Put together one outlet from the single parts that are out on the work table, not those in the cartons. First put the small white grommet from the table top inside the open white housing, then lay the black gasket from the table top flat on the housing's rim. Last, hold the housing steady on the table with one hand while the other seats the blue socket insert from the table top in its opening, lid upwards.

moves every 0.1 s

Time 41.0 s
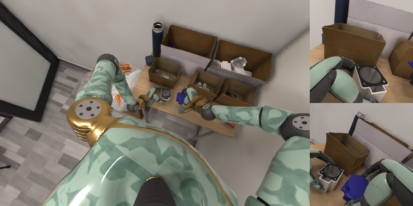C569 R529640310470595512512492599036t513506604i513571605m506537555e570562257 L511658320584554499504491400062t513497605i518424605m503421605e458589317

R466502522499486500500 L500500499t500501500m500505500
R468503519500489500500 Lt500499500i500501500m501500500
R476504514501494501500 Lt500493500i500504500
R485503508 Lt500490500i500505500m500501500
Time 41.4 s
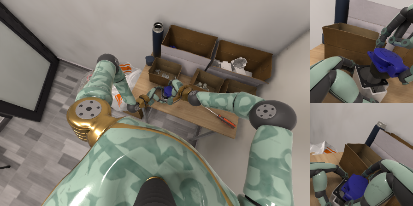C569 R516641319469595505495493600036t513506604i513571605m506537555e558564263 L511658319584554499504491400061t513498604i518425605m504423605e458589317

R493502503
Li500506500m499503500
hold
hold
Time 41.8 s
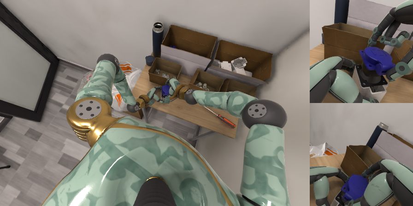C569 R514642320468595506495492600036t513506604i513571605m506537555e556565264 L511658319584554499504492400060t513496604i518425605m503423605e458589317

hold
hold
R500501497500500499500
R501502497499499499500
